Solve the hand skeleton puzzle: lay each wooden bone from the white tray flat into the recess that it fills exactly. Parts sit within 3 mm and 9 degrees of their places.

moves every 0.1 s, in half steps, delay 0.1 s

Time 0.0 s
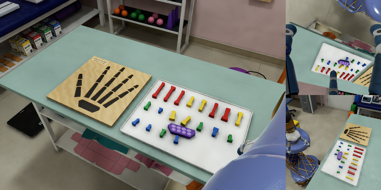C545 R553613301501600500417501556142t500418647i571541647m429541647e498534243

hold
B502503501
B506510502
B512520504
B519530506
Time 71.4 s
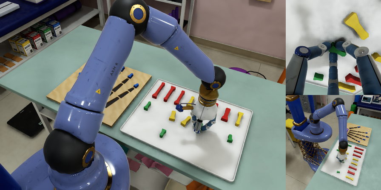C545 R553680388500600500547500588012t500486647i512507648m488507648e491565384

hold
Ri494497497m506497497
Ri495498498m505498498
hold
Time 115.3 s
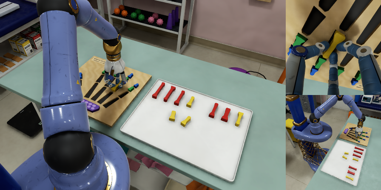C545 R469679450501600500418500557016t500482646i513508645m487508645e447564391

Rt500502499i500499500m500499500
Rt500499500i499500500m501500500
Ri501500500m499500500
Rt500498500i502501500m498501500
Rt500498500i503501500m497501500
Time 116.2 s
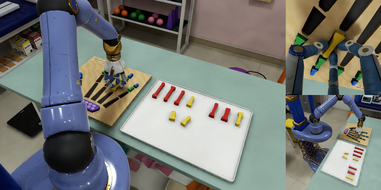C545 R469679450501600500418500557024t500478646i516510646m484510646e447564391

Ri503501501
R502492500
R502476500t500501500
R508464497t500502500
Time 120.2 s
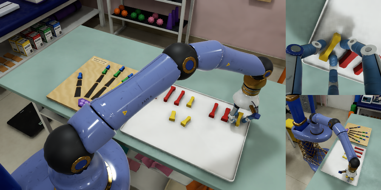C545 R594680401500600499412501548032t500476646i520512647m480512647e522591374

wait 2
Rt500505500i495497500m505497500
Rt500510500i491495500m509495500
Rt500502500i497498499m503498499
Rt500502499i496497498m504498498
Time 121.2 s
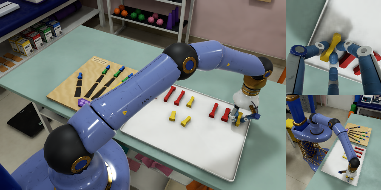C545 R594680401500600499412501548017t500482646i513508646m487508645e522591374

Rm501499500
Ri500498500
hold
R500490500
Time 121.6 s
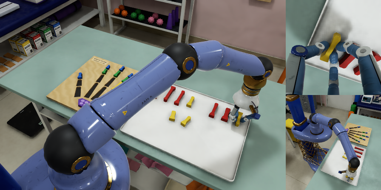C545 R594680401500600499412501548015t500482647i512508646m488508646e522591374

R500474500
R492462503500506500500m500498499
R480460507500514500500
R461464517500526500500
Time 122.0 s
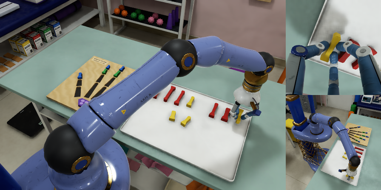C545 R593675401501600499414501550015t500482647i512507646m488508646e521588373

R438472528500542500500e446450530
R416482538500558500500e430448539
R397488545500570500500e419450542
R387494548500578502500e413456540
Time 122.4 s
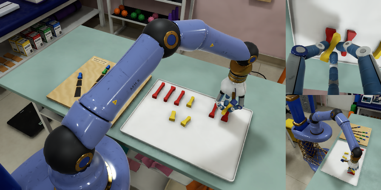C545 R581670407501600500431501572015t500482647i512507646m488508645e510577379

R383496550500580502500m499498500e408464538
R383498548498580502500
R381500550498580502500
R385498550498580502500i498499499m502499500
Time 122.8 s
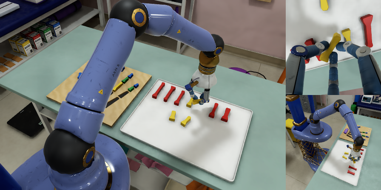C545 R553669418501600500490500599015t500482647i512507646m488507645e490568387

R385498548500580502500
R383498550500580502500e403496523
R385498550498580502500
R385500550498580500500
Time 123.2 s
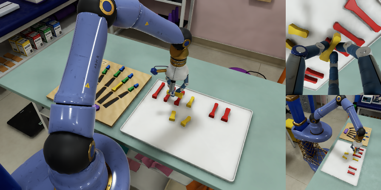C545 R529669429501600500547499588015t500482647i511508646m489508646e471565392

R385500548500580500500i500498500m500498499
R383498548500580502500
R385498550500582502500e410518504
R387500550500580500500e410526504
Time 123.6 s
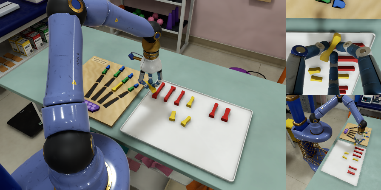C545 R504668440501600500588499547015t500482647i512508646m489508646e451567394

R383500550500580500500e414528498
R385500548500580502500e421530495
R389500548502580502500
R401504543500572500500
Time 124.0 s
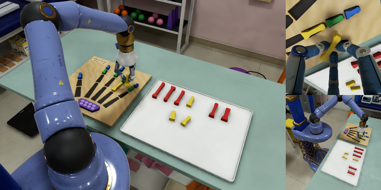C545 R480668450501600500600499490015t500482647i512508646m489508645e433573394

R416512534500558500500
R440520526502542502500
R461530517502528502500
R481528509500514500500
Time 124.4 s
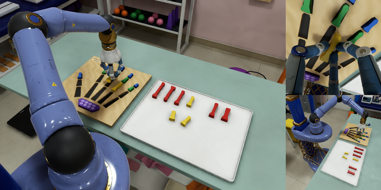C545 R464671457501600500589499455015t500482647i512508646m489508645e422579393

R494514502500506500500
hold
hold
Ri500497499
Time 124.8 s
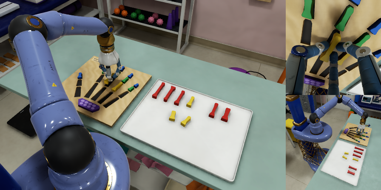C545 R462674458501600500586499449015t500482647i512508646m489508645e421582394

R500504500
R498510500
R498516500i499499500e494514504
R500516500
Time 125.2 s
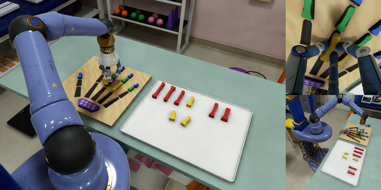C545 R462676458501600500586499449014t500482647i512507646m489508645e421582394

R500514500
R500510500
R500506500
hold
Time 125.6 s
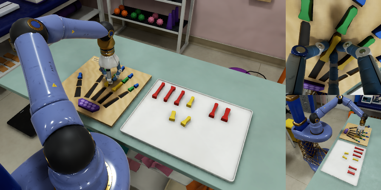C545 R462679458501600500586499449014t500482647i511508646m489507645e421584395

hold
Rt500502499m501499500
Rt500501500i500499500m500499500
Rt500499500i501500500m499500500
Rt500498500i501501500m499501500
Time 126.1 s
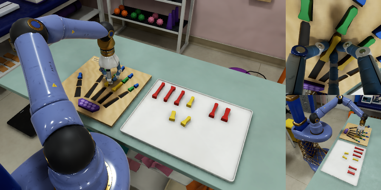C545 R462679458501600500586500449015t500482647i511508646m489508646e421584395

Rt500498500i502501500m498501500
Rt500497500i503502500m497501500
Rt500494500i507504500m494503500
Rt500487500i511506501m489506501
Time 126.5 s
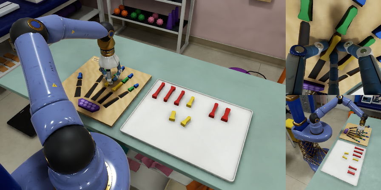C545 R462679458501600500586500449018t500480647i513509646m487509646e421584395

Rt500487500i510505501m490505501
Rt500489500
Rt500499500i505502500
Rt500504500i505501500m498501500
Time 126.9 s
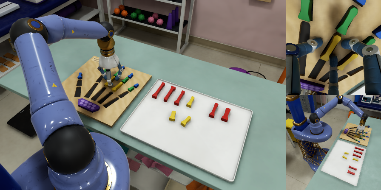C545 R462679458501600500586499449042t500466647i522514647m477514647e421584395

R500498500
R500484500t500503500i502500500
R504468498
R514464493t500501500i499500500
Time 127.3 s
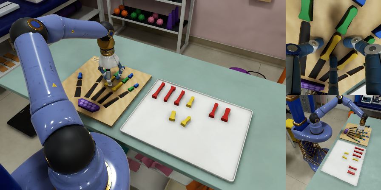C545 R462678458501600500586499449044t500470647i526515647m475515647e421584395

R529470490
R557478482500498500500
R580484472e535484508
R606490463i499500500e547486513
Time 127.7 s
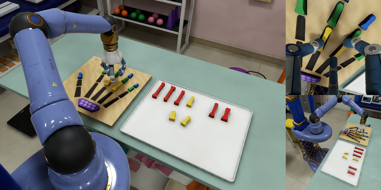C545 R468671456501600500586500450043t500471647i526515647m475515647e424579394

R619496458e559490518
R629498455500498500500e569492519
R627500455e571496519
R629500455e577500519
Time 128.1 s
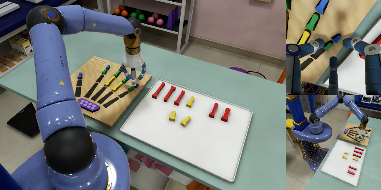C545 R492670447500600500587500450042t500471647i525515647m475515647e436576397

R627500455e581504516
R627500455498498498500e585510512
R627500455e589514510
R625502455500498500500e593516506
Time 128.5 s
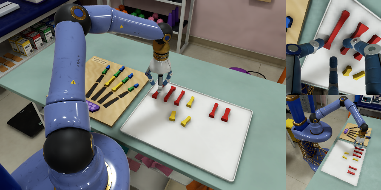C545 R520670438500600500587500451042t500471647i525515647m475515647e454577401

R619502458e590518502
R604508463e580522499
R582514472
R555520480
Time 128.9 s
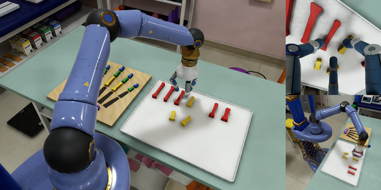C545 R544671429500600499588500452042t500471647i525515647m475515647e473582401

R531522488
R514516495
hold
hold
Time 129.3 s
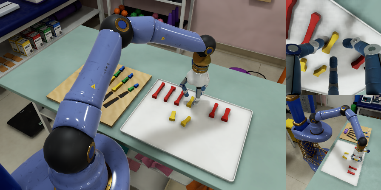C545 R553675426500600499588500452042t500471647i525515647m475515647e480585401

hold
R500510500
R500518500500498500500
R500520498
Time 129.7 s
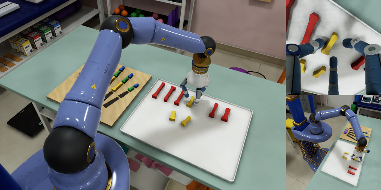C545 R553676426500600500588500452042t500471647i525515647m475515647e480586401

R500516498
R500514500
R500508502
hold
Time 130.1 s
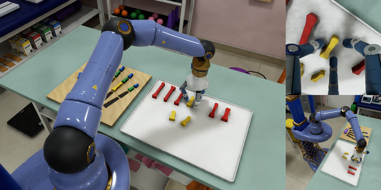C545 R553680425500600499588500453042t500471647i525515647m475515647e481587401

R498500500
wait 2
Rt500503500i498498500m502498500
Rt500508500i493496500m507496500
Rt500512500i490494500m510494500
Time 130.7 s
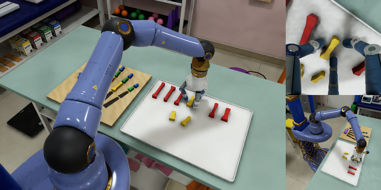C545 R553680426500600499588500453042t500471647i525515647m475515647e481587402

Rt500512500i490494500m510494500
Rt500502499i497498499m503498499
Rt500502499i497498498m503498498
Rt500504498i496497498m504497498
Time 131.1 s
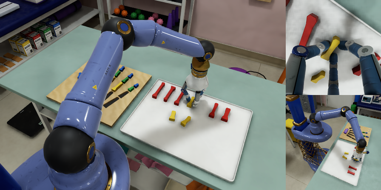C545 R553680426500600500588500453020t500482647i516510647m485509647e481587402

hold
Rt500504499
hold
hold
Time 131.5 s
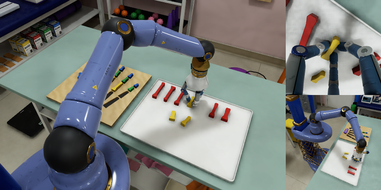C545 R553680426500600499588500453016t500483646i513509646m488508645e481587402

R500482500
R498466500
R486462505
R471466510
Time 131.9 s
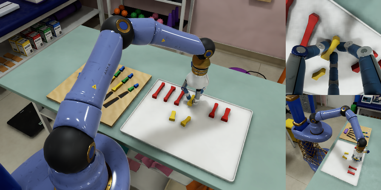C545 R552677426500600500588500453016t500483647i513509646m488508645e480585401

R445472520500498500500e448480504
R420480530500496500500
R396488539500496500500
R381492544498494500500
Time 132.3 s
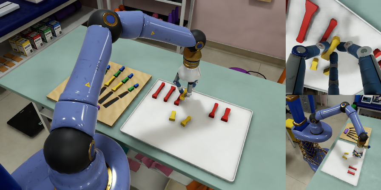C545 R542671430501600500589500454015t500483646i512509645m488508645e470581401

R373496547498494500500e406486496
R373498547500494500500e407492492
R373498547e415494488
R373498547500496502500e423496485
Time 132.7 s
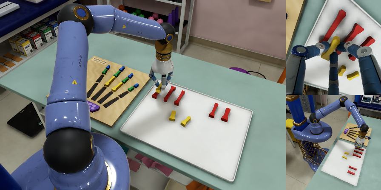C545 R519670438501600500590499457015t500483646i512509645m488508645e451577400

R373498547498494502500e427500485
R373498547498494502500e431504485
R373498549500494500500e435508484
R375498547500494500500e441512484
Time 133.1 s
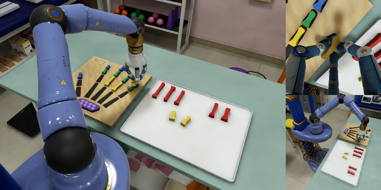C545 R488669450501600500592499461015t500483646i512509645m488508645e434577397

R377500545500494502500e447518486
R383500544
R398506539500496502500
R422512529
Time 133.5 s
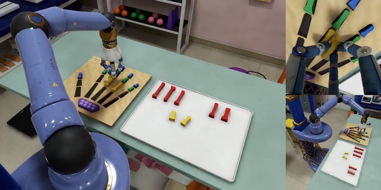C545 R465669459501600500593499464015t500483646i512509645m488508645e422580394

R449522520
R467526512502498502500
R484518505
Rt500504499i501497500m499498500
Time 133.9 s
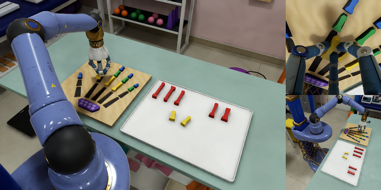C545 R449673465501600500594499466015t500483647i512509645m488508645e419584394

hold
hold
hold
R500508500500502500500
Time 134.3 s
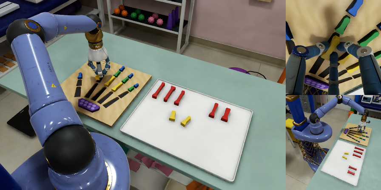C545 R449674465500600500594500466016t500483647i513509646m488508645e419585394

R500516498
R500518498500502500500
R500514500
R502512500
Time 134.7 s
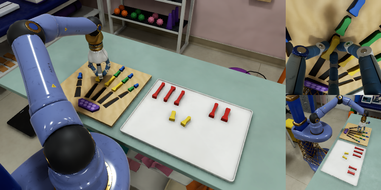C545 R449677465500600500594500465016t500483647i513509646m488508645e418586394

R502508500
R500504500
hold
hold
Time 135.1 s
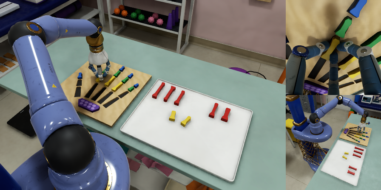C545 R449679465500600500594500465015t500483647i513509646m488508645e419587395

Rt500503499i500498500
Rt500501500i500499500m500499500
Rt500499500i501500500m499500500
Rt500498500i501500500m499501500
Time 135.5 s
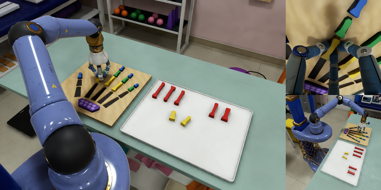C545 R449679465500600500594500465016t500483647i513509646m488508645e419587395

Rt500497500i502501500m498501500
Rt500497500i503501500m497501500
Rt500493500i507503500m493503500
Rt500490500i508503500m492504501
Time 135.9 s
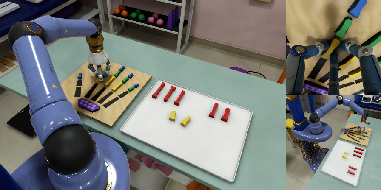C545 R449679465500600500594500465019t500481647i514510646m487509645e419587395

Rt500491500m493503501
Rt500493500
R500498500
R500484500m499500500
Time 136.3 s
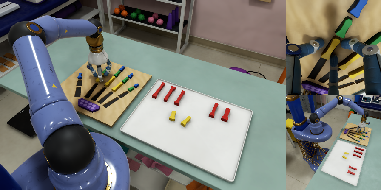C545 R449679465500600500594500465036t500472646i522513646m479513646e419587395

R500470500t500504499i497498499m502498499e496492494
R500476500
Rt500504501i501500501m499500501
R502498500t500501500i499499500m501499500
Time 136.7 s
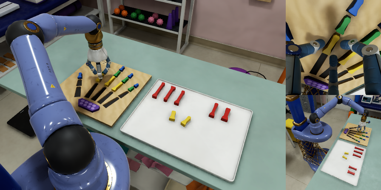C545 R449675465500600500594500465034t500473646i520512645m480512646e418586394

Rt500500501i502501501m497502501
hold
hold
R511488491500496500500t500501500i499499500m502499500
R525474482500490500500t500503499i496498499m504498499
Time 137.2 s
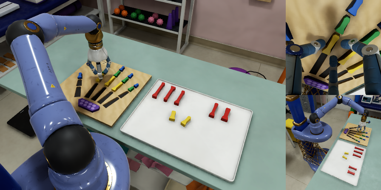C545 R449675465500600500594500465036t500474647i522512646m478513646e418585394

R542474467500484500500t500502500i499499500m501499500
R561480454500478500500t500504499i497498499m502499499
R580488438498472498500t500500501i501501501m499500501
R593494427498466498500e531456490
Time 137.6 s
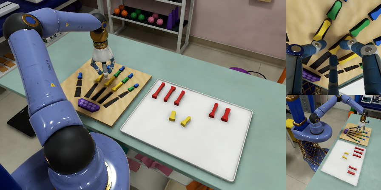C545 R457670458500600501597500476030t500476646i519511646m480512646e420578391

R595500425500464500500e538460491
R597500425500464500500e546460493
R597500425498464498500e552464494
R595500425498464498500e556466496
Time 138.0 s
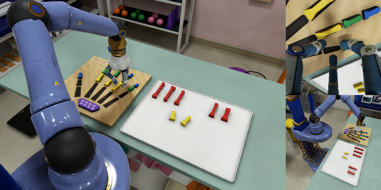C545 R477670443500600501600500501032t500476647i520512647m479512647e429568389

R597500425498464500500e562470498
R597500425498464500500e566474497
R597500425498464498500e568478495
R595500425500464498500e570480493
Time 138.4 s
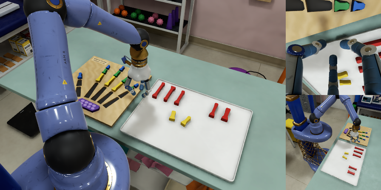C545 R495670429500600500597500524032t500476647i520512647m479512647e442561388

R597500425500464500500
R597500427498464500500
R595500427498464498500
R591502430500466498500
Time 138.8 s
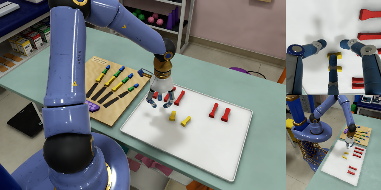C545 R519670411500600500585500552032t500476647i520512647m479512647e459558386

R576506441500470498500e564504494
R561514454500476500500
R540522469500484500500
R525526480500492498500
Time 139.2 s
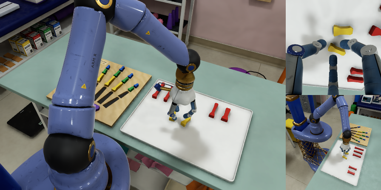C545 R535672398500600500572500570032t500476647i520512647m479512647e473558384

R511518491
hold
R500500500500500500500
hold
